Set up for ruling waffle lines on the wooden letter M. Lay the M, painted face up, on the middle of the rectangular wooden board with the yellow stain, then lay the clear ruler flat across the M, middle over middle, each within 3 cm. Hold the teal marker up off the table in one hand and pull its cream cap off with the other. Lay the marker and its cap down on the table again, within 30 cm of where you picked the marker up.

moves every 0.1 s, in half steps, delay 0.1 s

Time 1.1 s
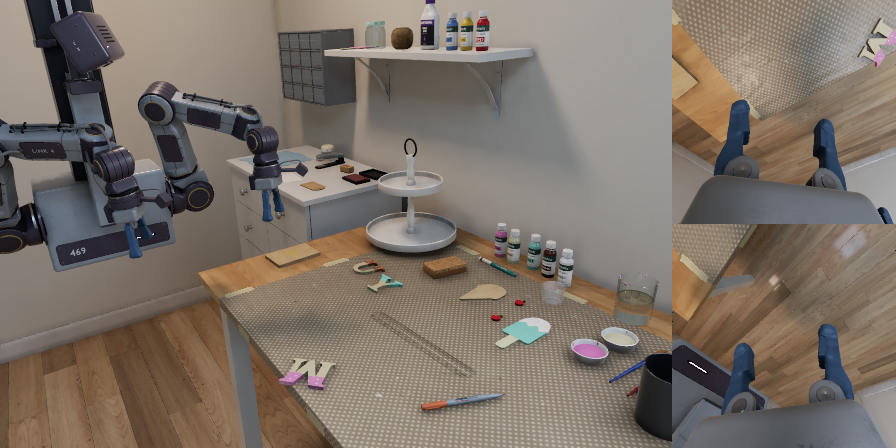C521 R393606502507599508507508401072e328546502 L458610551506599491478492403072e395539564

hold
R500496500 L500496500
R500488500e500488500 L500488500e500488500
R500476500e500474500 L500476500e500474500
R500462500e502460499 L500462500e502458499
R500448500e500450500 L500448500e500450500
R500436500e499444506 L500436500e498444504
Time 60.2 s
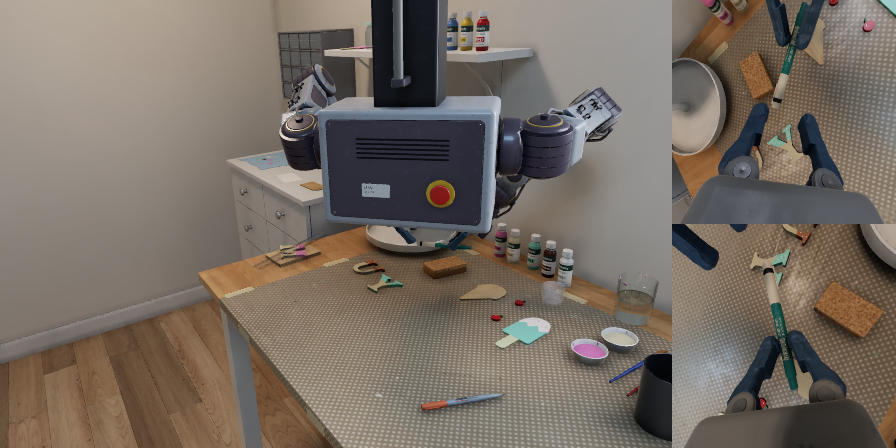C521 R569640558444581520534500594010e633551521 L546631561556580520472541413034e487535570

hold
hold
hold
L517524504500498500492
L533544507
L540554510
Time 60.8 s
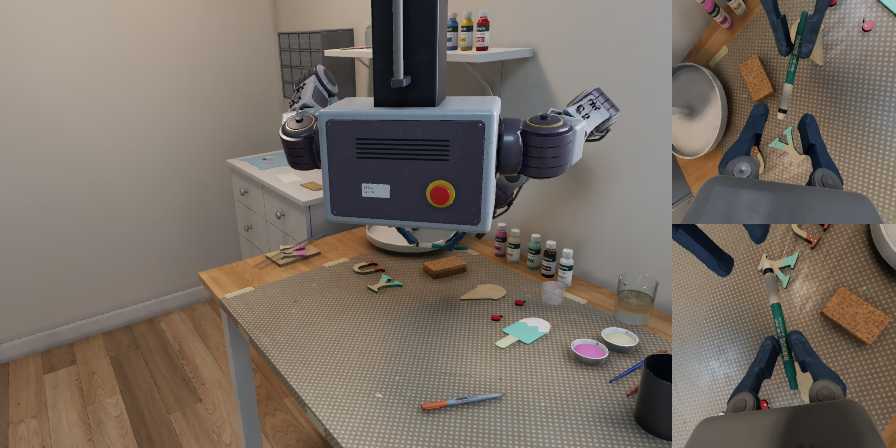C521 R568640557443580519532501595010e632551521 L547632561556580520471542414034e489536570

L534546509
L522530508
hold
hold
L500500500500500500474
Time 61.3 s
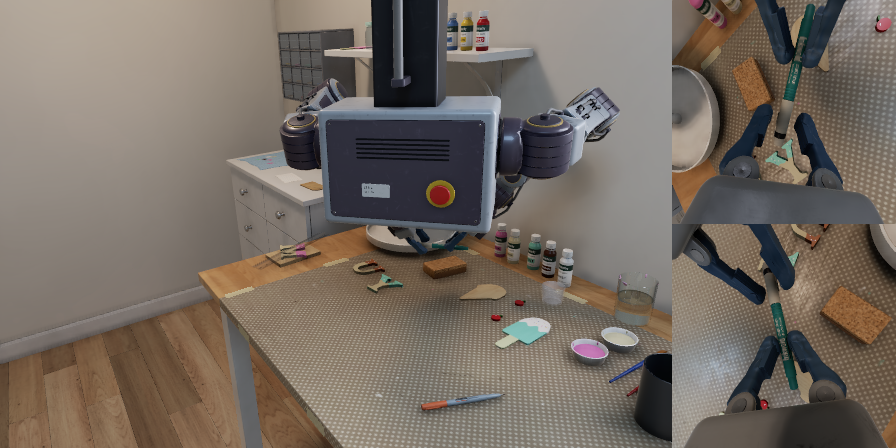C521 R568640557443580519532501595010e632551521 L553641562556580520471542414026e495544571

hold
hold
hold
hold
hold
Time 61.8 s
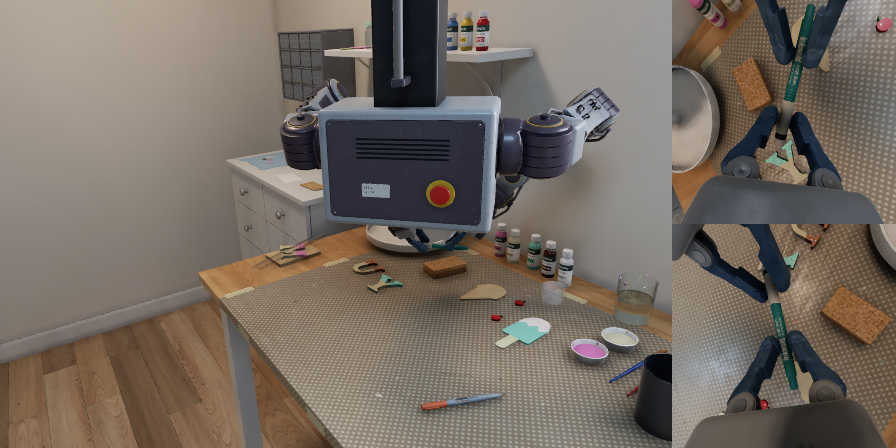C521 R568640557443580519532501595010e632551521 L553641562556580520471542414013e495544571

hold
hold
hold
hold
L491500504
L480500506
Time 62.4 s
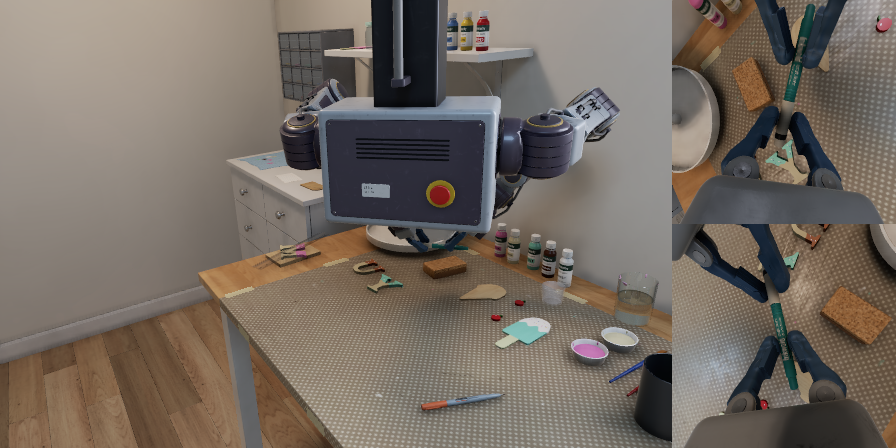C521 R568640557443580519532501595010e632551521 L553641562556580520471542414012e496544571

L464500511
L450500515
L436500522
L425500524
L439500520
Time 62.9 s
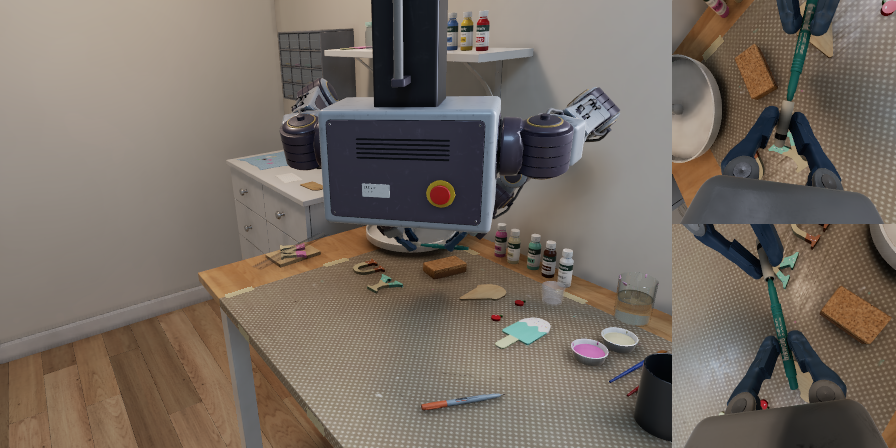C521 R568640557443580519532501595010e632551521 L545641565556580520471542414012e489544572

hold
hold
hold
hold
R523506509501512497500 L518508495492502503500
R548512519500524496500 L542514492484504505500
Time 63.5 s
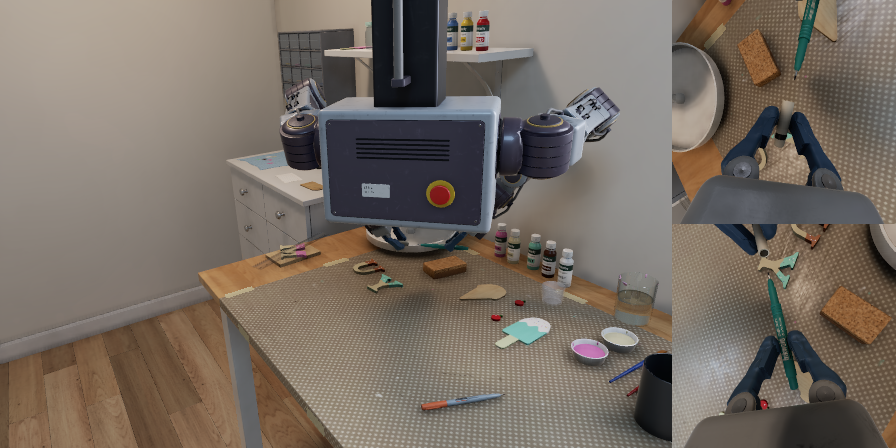C521 R568640557443580519532501595010e632551521 L539641567556580520471542414012e481543572

R576520530497536495500 L568522487475506509500
R589522535497542495500 L585524484470506512500
R594524539498546497500 L591528482468506513500
R597522540500548496500 L592532481468506513500
R599524539501550497500 L591542482467508512500
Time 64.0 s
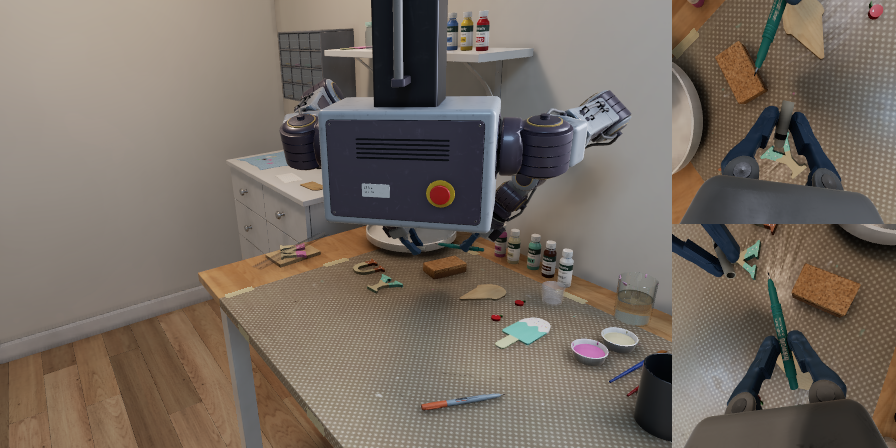C521 R581643563451582530553501585010e637553517 L552645565551586505466526410012e494545572

R599528539502550499500 L585554484469506511500
R597540540503550501500 L571568485473506510500
R593556538506546501500 L558580487479504509500
R580582532507540503500 L537586491486504504500
R566602524507532503500 L522586493492502503500
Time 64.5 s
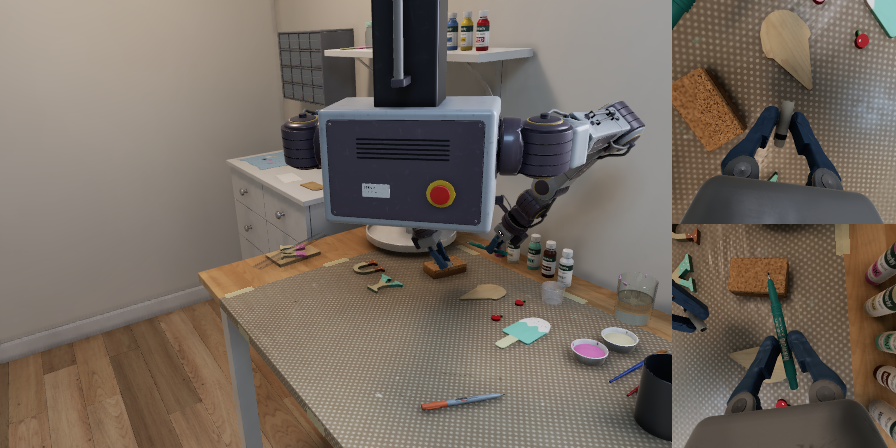C521 R601650571464582545579500562010e641558512 L568657562544589484461503408012e509558568

R540604515504522502500 L508572497
R520592509 L502558499
R507568503 L498540501
R500548500 L498530501
R499526498
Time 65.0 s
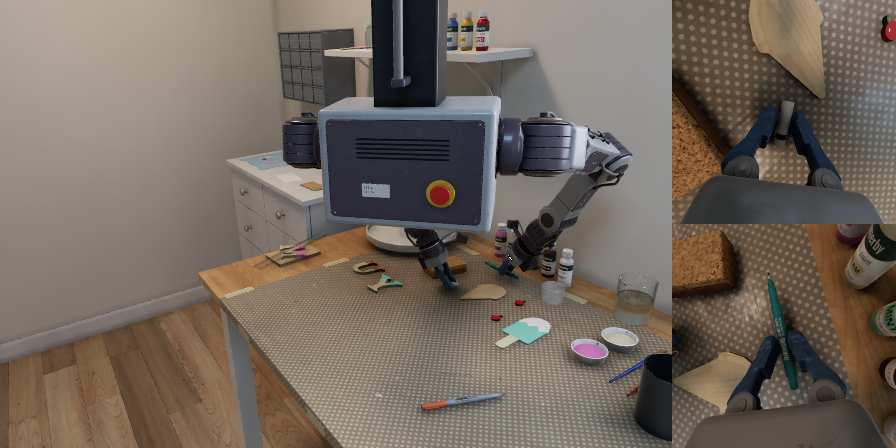C521 R610669574471580552587500549010e637574513 L571671561543588481460499408012e513572564

R497512499
L500504500
hold
hold
R500502500500500500517 L500504500500500500515
hold
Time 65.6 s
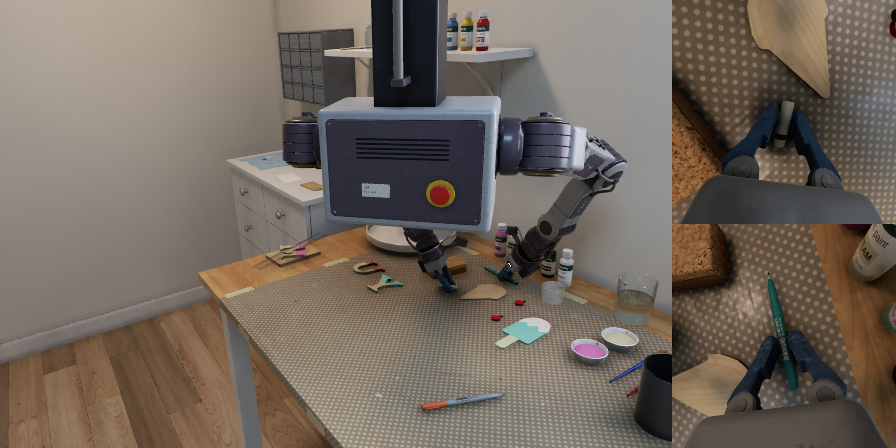C521 R610672574471580552587500549010e635577513 L571672561543588481460500408012e513573564

hold
hold
R497502499
hold
hold
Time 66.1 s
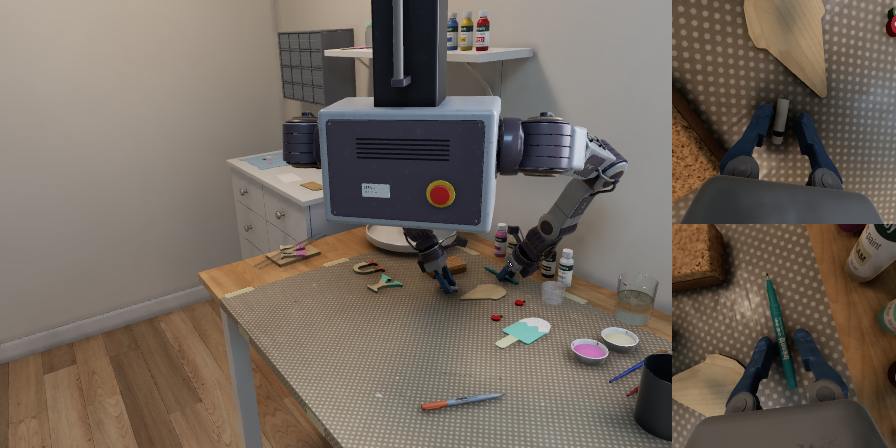C521 R611672574471580553588500548026e636577513 L571672560543588481460500408025e513573564

hold
R494502499 L502504503
R494490499 L502492503
R494474499 L500476504
R499450498 L498452501
R501432490500498500533 L493432500500500500533
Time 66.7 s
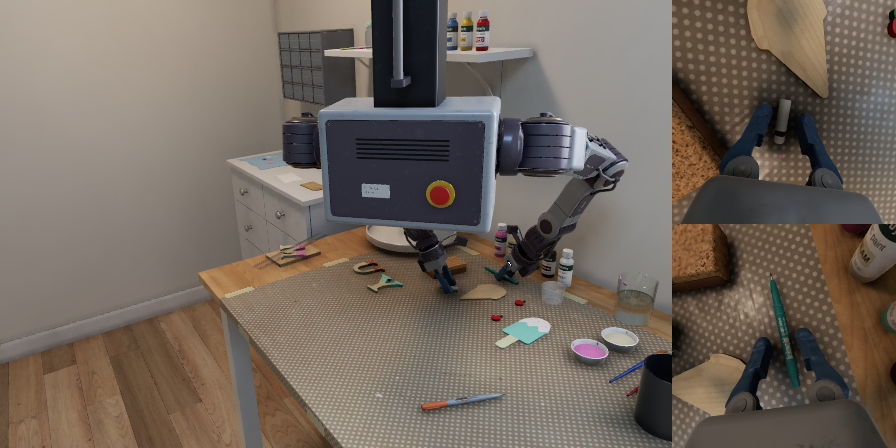C521 R610671574471580552587500549027e636576513 L571671561543588481460500408027e513572564

R504416476 L480414499
R506406461 L468404494
R507402448 L457398492
R507404441 L449400490
R504412440 L449408490
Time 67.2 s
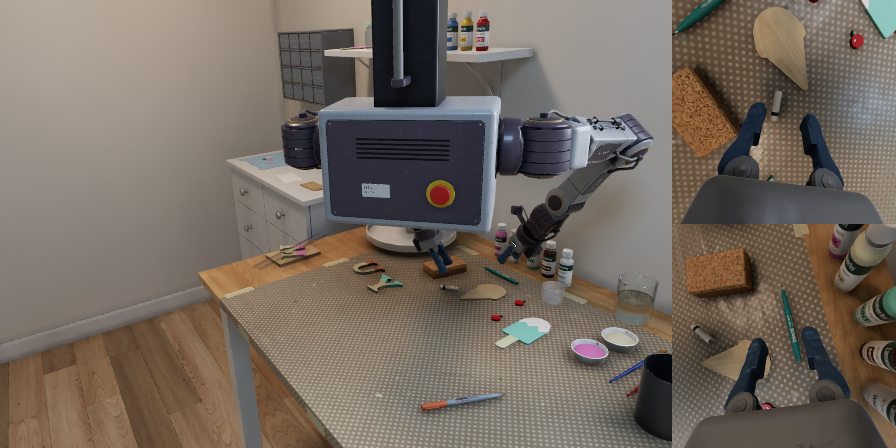C521 R611654569471580552587499549043e645562507 L567654560543588482460500408043e507556569

R503424448 L455420489
R501450464e521476448 L470446493
Re513490468
R500492493 L494490499
hold
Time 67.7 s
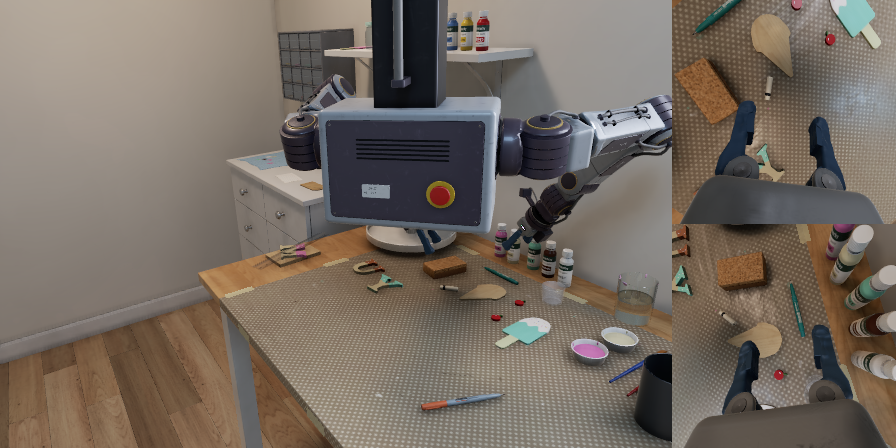C521 R612640559471580552587500549060e651553494 L558640559543588481460500408060e499542570

hold
hold
hold
hold
hold
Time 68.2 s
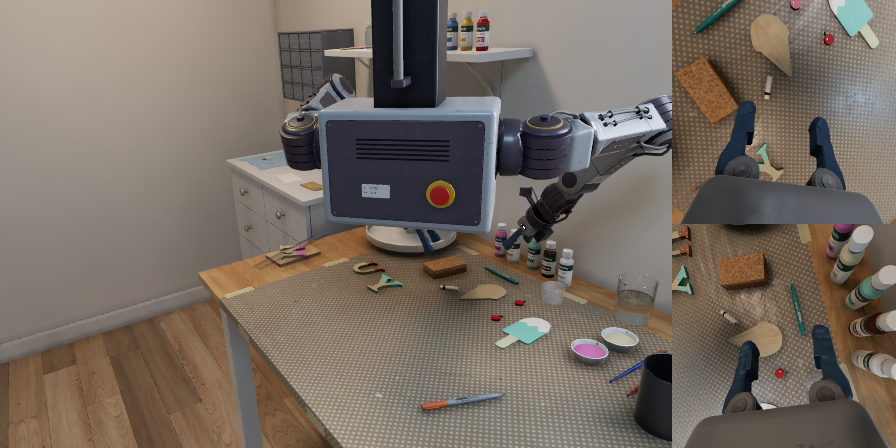C521 R612640559471580552587500549060e651552494 L558639559543588481460500408060e499541570

hold
hold
hold
hold
hold
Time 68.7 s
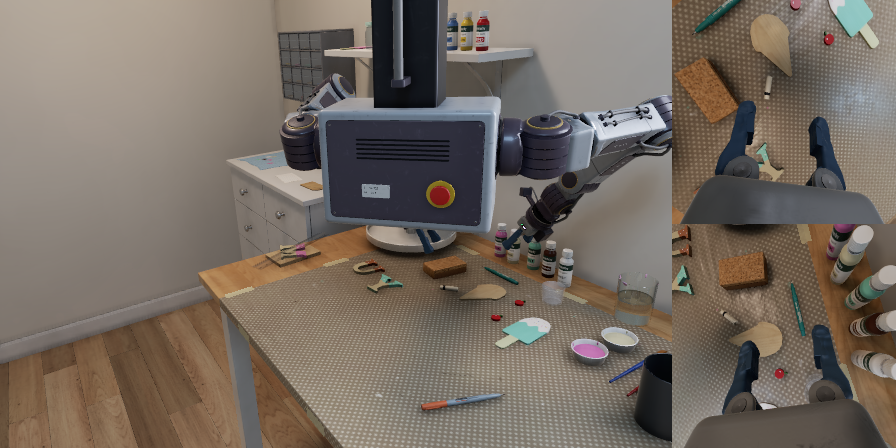C521 R612640559471580552587500549060e651552494 L558639559543588481460500408060e499541570

done
